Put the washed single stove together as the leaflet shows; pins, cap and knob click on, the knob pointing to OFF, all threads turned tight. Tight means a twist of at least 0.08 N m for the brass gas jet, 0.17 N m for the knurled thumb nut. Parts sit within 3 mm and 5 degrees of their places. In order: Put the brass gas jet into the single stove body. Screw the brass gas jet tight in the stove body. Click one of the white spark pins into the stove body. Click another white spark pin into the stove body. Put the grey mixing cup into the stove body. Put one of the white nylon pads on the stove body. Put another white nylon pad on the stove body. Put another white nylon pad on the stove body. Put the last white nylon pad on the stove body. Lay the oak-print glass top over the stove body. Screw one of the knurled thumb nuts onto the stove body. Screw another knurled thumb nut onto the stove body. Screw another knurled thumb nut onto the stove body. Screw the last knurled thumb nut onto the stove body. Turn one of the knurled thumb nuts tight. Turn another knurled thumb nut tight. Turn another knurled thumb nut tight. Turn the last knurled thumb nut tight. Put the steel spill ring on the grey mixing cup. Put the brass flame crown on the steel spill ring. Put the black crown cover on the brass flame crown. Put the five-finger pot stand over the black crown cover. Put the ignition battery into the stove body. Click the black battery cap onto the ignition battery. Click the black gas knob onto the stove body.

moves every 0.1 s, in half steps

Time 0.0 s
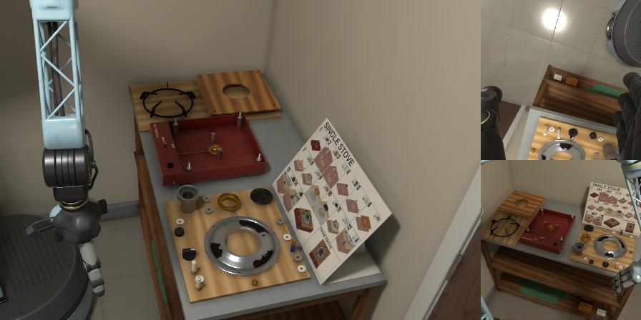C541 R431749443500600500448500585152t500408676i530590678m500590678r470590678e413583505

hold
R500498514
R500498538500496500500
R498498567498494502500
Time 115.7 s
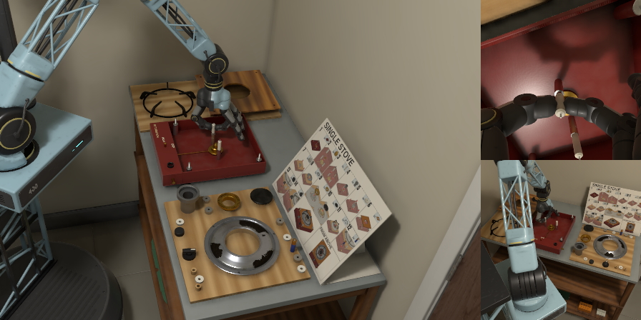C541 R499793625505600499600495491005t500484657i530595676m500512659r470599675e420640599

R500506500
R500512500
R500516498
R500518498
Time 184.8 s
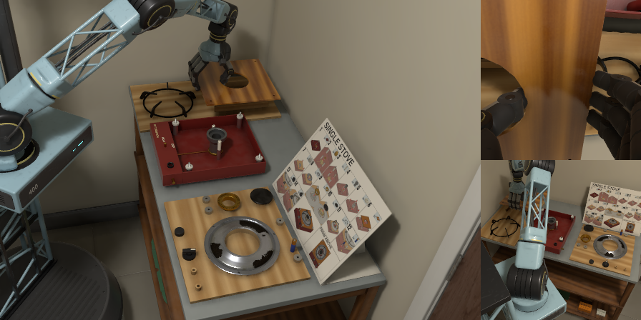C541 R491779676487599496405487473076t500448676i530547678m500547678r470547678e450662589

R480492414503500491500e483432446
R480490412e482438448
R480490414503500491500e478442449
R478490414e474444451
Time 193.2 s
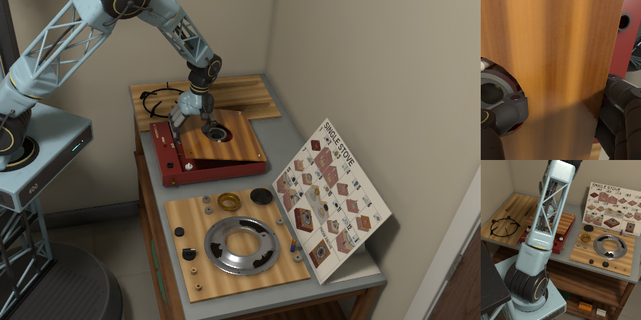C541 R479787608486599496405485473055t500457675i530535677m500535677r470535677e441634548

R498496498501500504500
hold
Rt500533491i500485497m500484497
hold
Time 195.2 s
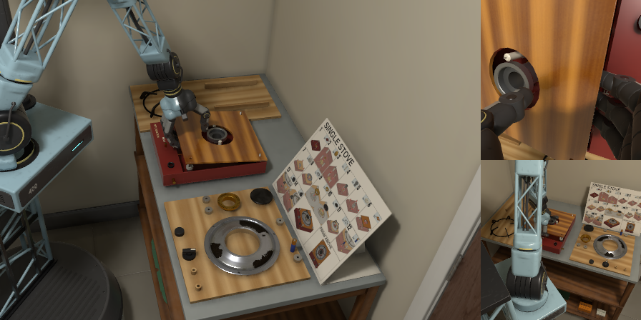C541 R479785608530595509409532474078t500450676i530552678m500552678r470552678e413619565

R498500500499500496500i500495500m500495500r500495500
R498502500501500496500i500494499m500495499r500495499
R498506498501502496500i500494499m500494499r500494499
R496506499499502496500i500494499m500494499
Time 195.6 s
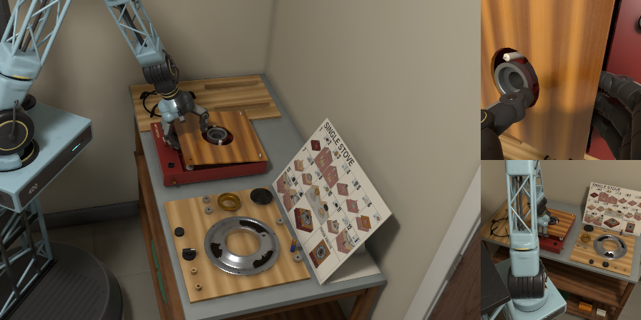C541 R479786608534593510410536474075t500451676i530549678m500549678r470549678e408619573

R496504499499500494500i500494500m500494500r500494500
R498500500501500496500
R498500500m500495500r500495500
R498504498
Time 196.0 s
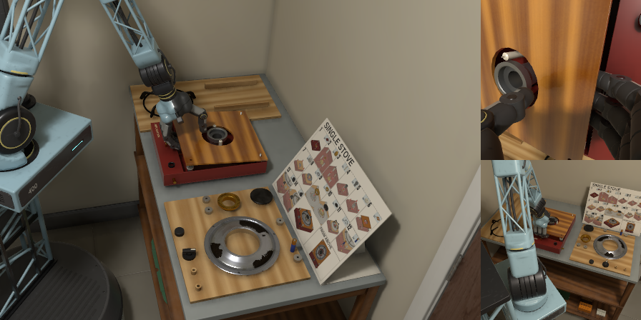C541 R478787608537592511411538475073t500451676i530547678m500547678r470547678e402620582

R495506497
R493504497
R491500495
R489500496
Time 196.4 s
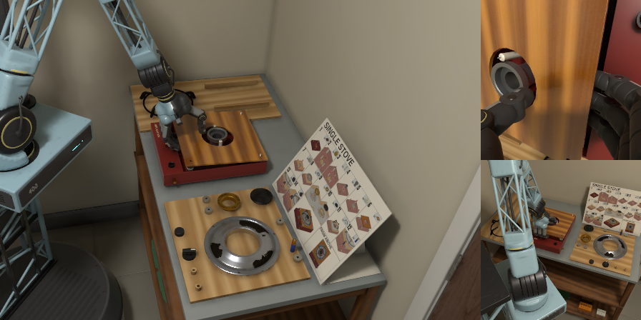C541 R477788608537592510411539475071t500451676i530545678m500545678r470545678e400621585

R485498496i500498499m500498499
R487498496m500499499
R489498496i500499499r500499499
R489502496i500501500m500501500
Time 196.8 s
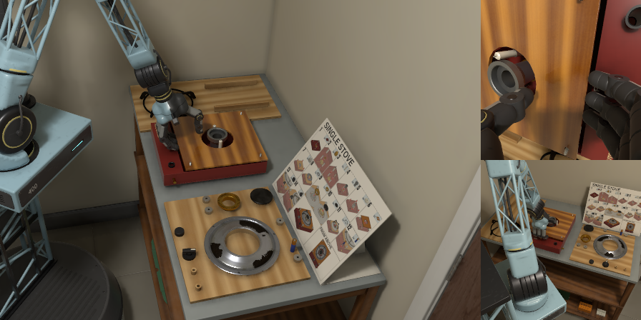C541 R475787607537592510411538475070t500451676i530544677m500544677r470544678e398620585

R489502496i500502501m500502501r500503500
R489500496i500503501m500503501
R491502495498500502500
R496502499499500504500i500501500m500506501
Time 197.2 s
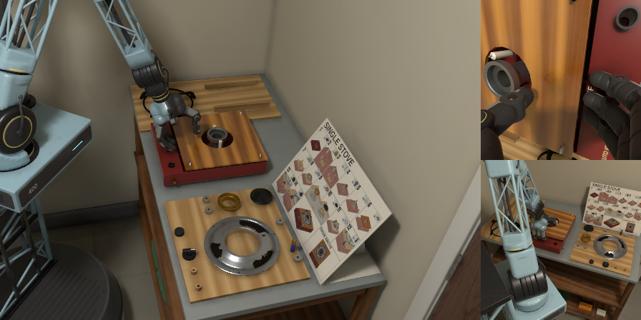C541 R473787606536593510411538475066t500451676i530546678m500541678r470546678e398620584

R498498498499500506500m500508501
R500492498m500510501
R502486500m500510500e527490441
R502488502498500502500m500507500e528492445
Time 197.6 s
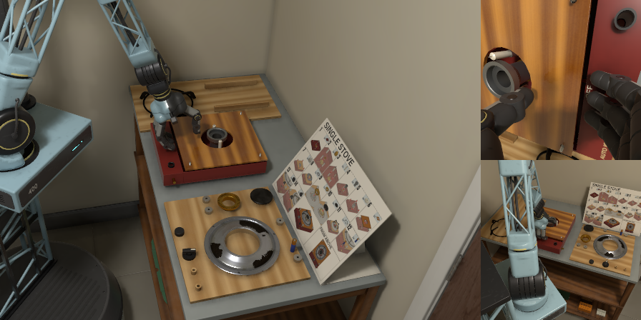C541 R473786606534594509410535474074t500451676i530547678m500548679r470546678e404618573

R504490499499500504500e523496456
R502492500m500498500e521498464
R500492502501500504500m500496500e519498467
R500492500499500504500
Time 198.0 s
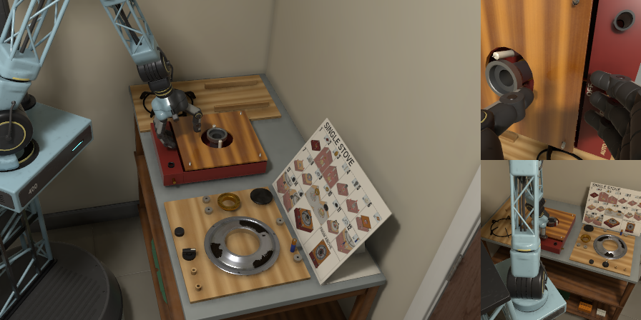C541 R473784606531595508409532474075t500451676i530547678m500549678r470546678e409617565

R500490500499500506500
R502486500497500509500
R504480497498500510500
R504478501498500512500e518500457
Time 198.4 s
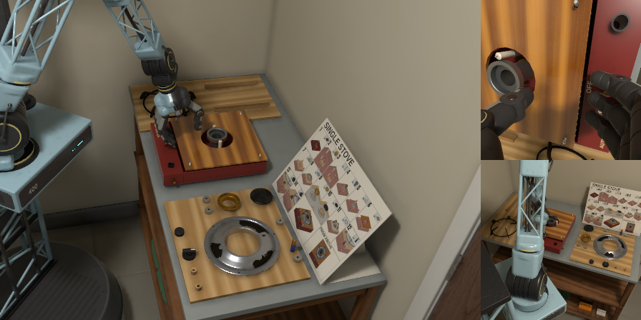C541 R473781606526596506407526474073t500451676i530547678m500547679r470546678e413617556

R502478502498500512500e513500466
R504478501498500512500e510500472
R506476501496500515500e514502473
R513468504493500521500
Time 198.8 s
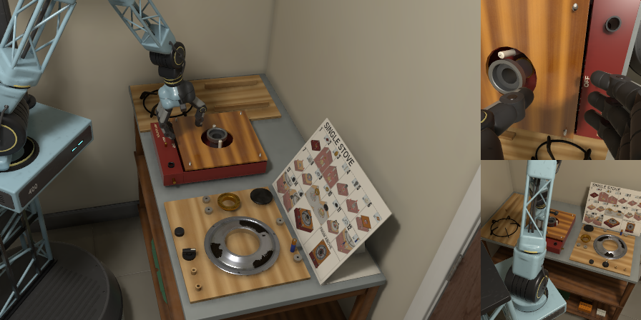C541 R474776607516599504405517473073t500451676i530547678m500547679r470546678e415617550

R517464505494500525500
R512478502497500517500e530514471
Re514508486
hold
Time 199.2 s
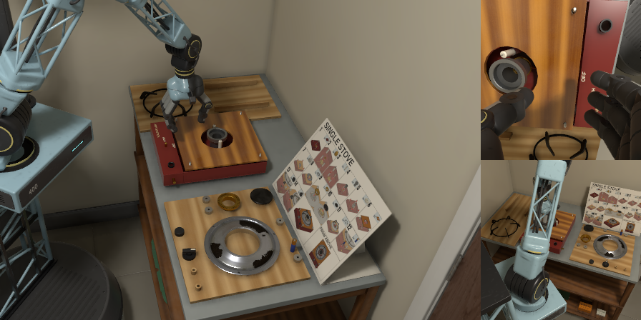C541 R476771607504600501404504473073t500451676i530547678m500547679r470546678e421619545

R498500500
Rt500499500i500501500r500502501
Rt500491503i500512501m500508502r500516502
Rt500476504i500539500m500523503r500537500
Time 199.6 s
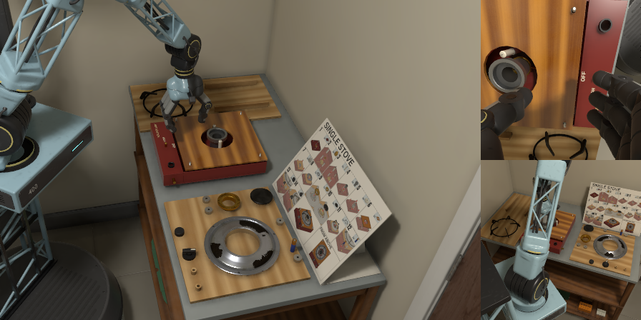C541 R476771607505600501404505473082t500446677i530554679m500552680r470556680e420619545

Rt500468502i500566486m500536500r500558489
Rt500466498i500556483m500534498r500554483
Ri500531486m500521496r500534485
Rt500487497i500516489m500509498r500518488
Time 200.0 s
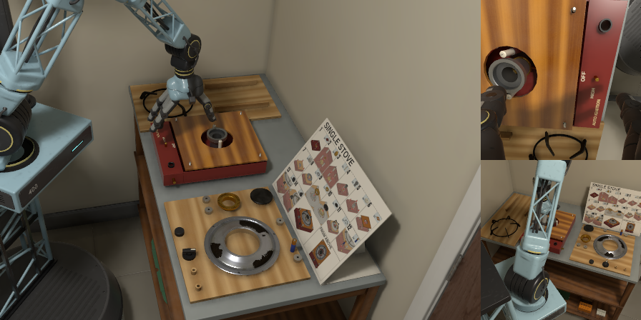C541 R476771607505600501404505473152t500411677i530616664m500589679r470615665e420619545

Rt500494498i500510492r500511492
Ri500506495r500508494
R502500498500502500500t500501499i500504496m500497500r500505496
R503502491500512500500t500506500m500494500
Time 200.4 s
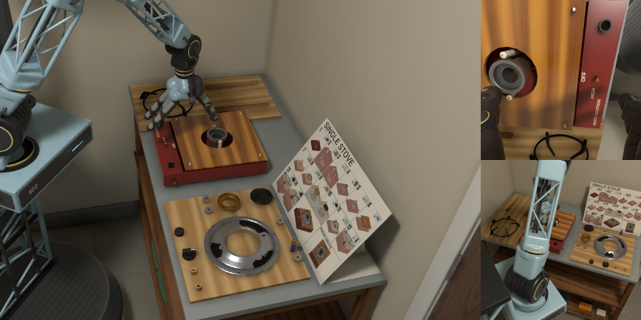C541 R476771607505600501403505474152t500409676i530623659m500588679r470624658e420619545

R506504485500522500500t500509500m500491500
R507504481500528502500t500510499m500491499
R508506476500532502500t500510499m500490499
R508508476500536500500t500508499m500490499
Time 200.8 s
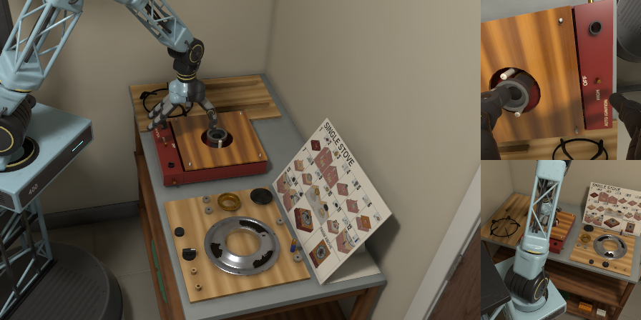C541 R478773602504600500400504497131t500421676i530621661m500576678r470623659e420619545

R508508476500536500500t500507500m500490500
R510506476500536500500t500506500m500490500
R510506474500536502500t500507500m500489500
R508506474500534502500t500507500m500489500
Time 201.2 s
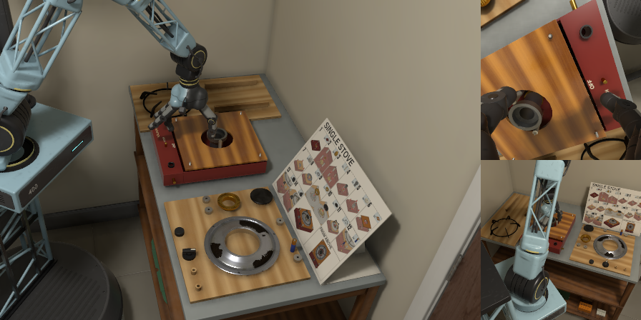C541 R480774597503600499403503524111t500429676i530621661m500563678r470623659e420619545

R510508474500534500500t500508500m500488500
R510508476500536500500t500508500m500488500
R508506476500536502500t500509500m500488500
R508506474500534502500t500509500m500489495
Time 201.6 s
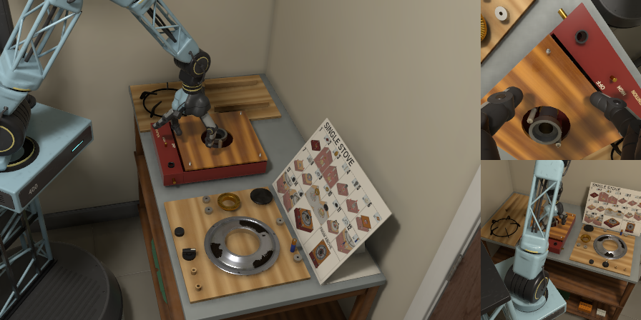C541 R482776592502600499413502550088t500438676i530621661m500549678r470623659e421619546

R508506474500534500500t500509500m500489489
R508508476500536500500t500509500m500489485
R508508476500536500500t500509500m500490488
R510506474500534500500t500509497m500490492
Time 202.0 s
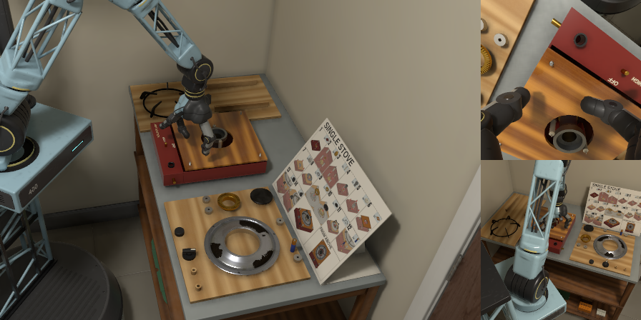C541 R484778586501600499430502571063t500447676i530621661m500534662r470623659e421620546

R510506474500534500500t500510492m500497497e501500508
R510506474500536502500t500511487m500498499e503500508
R508508476500536502500t500511484m500497500
R508508474500536500500t500510489
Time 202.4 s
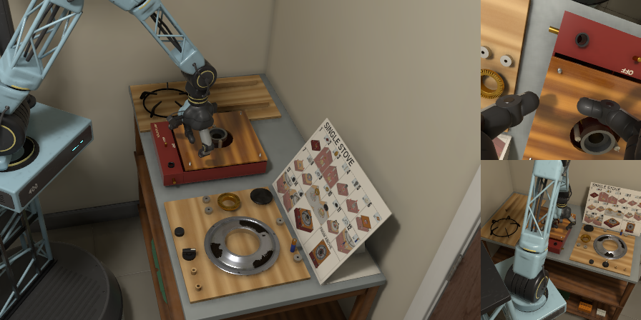C541 R486779581500600499452501588044t500462661i530621661m500529660r470623659e422620547

R508508474500534500500t500509494
R508506476500534500500t500502502m500498499r500502498
R510506476502536500500t500502503i500502499m500488495r500499500
R508508474502536500500t500495501i500504496m500500501r500502498
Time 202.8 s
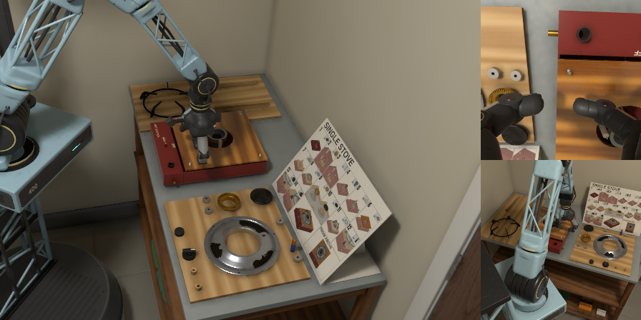C541 R488781576500600500478500597032t500467660i530621660m500522658r470620661e423620547

R508508474500534500500t500500498m500503501
R508508476500534500500t500503498
R508506476500536500500t500511496i500498502m500491496r500503498
R510506474500536500500t500504499i500501500m500501500r500505496
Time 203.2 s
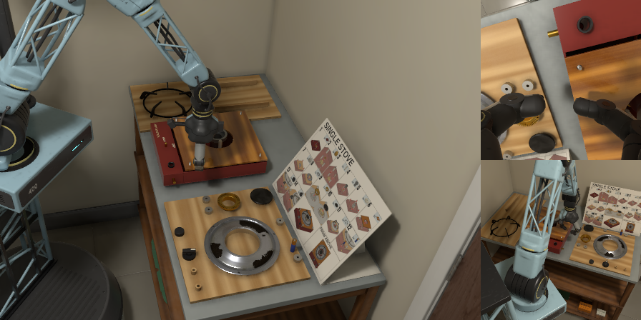C541 R490782570499600500505500600028t500471657i530624658m500522658r470622659e424621547

R510506476502534500500t500501500r500503497
R508508476502534500500
R508508474500536500500r500501499
R508506474500536500500r500504497
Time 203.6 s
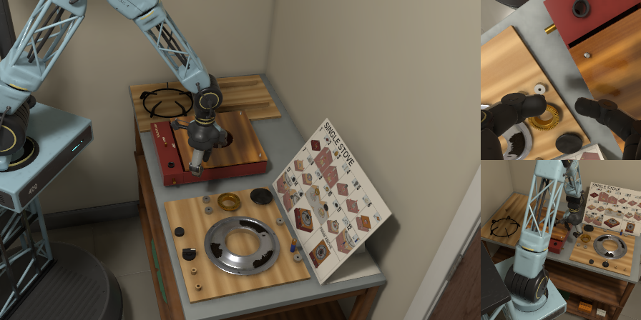C541 R492784565499600501532499595034t500470658i530623659m500527660r470622659e425622547

R508506474500534498500i500502498
R508506474500534498500r500502498
R508508476500536500500
R508508476502536500500
